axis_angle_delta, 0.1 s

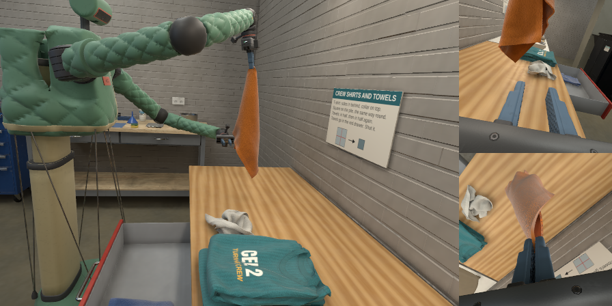R 839 -120 1472, 18 0 -98, 49 87 9, 3. L 790 167 1029, 3 -100 -7, -100 -3 0, 30. Base. Camera 542 -1461 1387, 16 96 -24, 99 -14 7

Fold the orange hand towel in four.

right position: 0.0 0.2 0.0; rotation: 0.20 0.07 -0.98 8.2; gripper: 0.2
left position: 0.0 0.0 0.0; rotation: 1.00 0.04 0.02 0.1
base: 0.0 0.0 0.0
